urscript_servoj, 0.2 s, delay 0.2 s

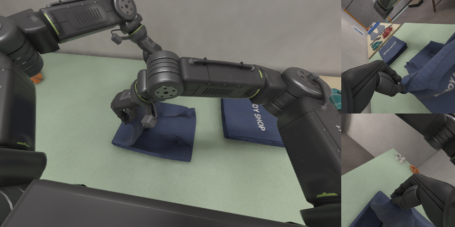R joints 84 9 -79 116 74 -62 23, 322 168 1017, 0 9 -100, 7 99 9, 0, tips 11 35 104, 19 45 106, 3 44 107, -11 38 102, -23 40 92. L joints 105 37 -105 75 131 -72 -63, 562 148 1017, 0 9 -100, 7 99 9, 1, tips 13 -30 105, 18 -44 106, 2 -44 105, -11 -39 103, -23 -40 92. Torso joints 690. Base. Head 9 54. Camera 126 13 1350, 57 9 -81, 15 -99 0
servoj([1.4730, 0.1544, -1.3747, 2.0233, 1.2937, -1.0809, 0.3998]) # right
rq_move(255) # right
set_thumb([0.011, 0.035, 0.104]) # right
set_index([0.019, 0.045, 0.106]) # right
set_middle([0.003, 0.044, 0.107]) # right
set_ring([-0.011, 0.038, 0.102]) # right
set_little([-0.023, 0.040, 0.092]) # right
servoj([1.8293, 0.6483, -1.8321, 1.3019, 2.2931, -1.2541, -1.1071]) # left
rq_move(251) # left
set_thumb([0.013, -0.030, 0.105]) # left
set_index([0.018, -0.044, 0.106]) # left
set_middle([0.002, -0.044, 0.105]) # left
set_ring([-0.011, -0.039, 0.103]) # left
set_little([-0.023, -0.040, 0.092]) # left
set_torso([0.690])
set_base([0.000, 0.000, 0.0000])
set_head([0.1499, 0.9483])

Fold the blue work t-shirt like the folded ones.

servoj([1.2888, 0.3861, -1.3798, 2.2195, 1.1300, -0.8785, 0.3621]) # right
set_thumb([0.018, 0.069, 0.082]) # right
set_index([0.015, 0.019, 0.092]) # right
set_middle([0.005, 0.028, 0.098]) # right
set_ring([-0.010, 0.039, 0.102]) # right
servoj([1.8586, 0.5006, -1.9176, 1.3208, 2.1573, -1.2384, -0.9434]) # left
rq_move(255) # left
set_thumb([0.018, -0.071, 0.080]) # left
set_index([0.015, -0.019, 0.092]) # left
set_middle([0.004, -0.033, 0.099]) # left
set_ring([-0.011, -0.038, 0.103]) # left
set_base([0.000, 0.000, -0.0001])
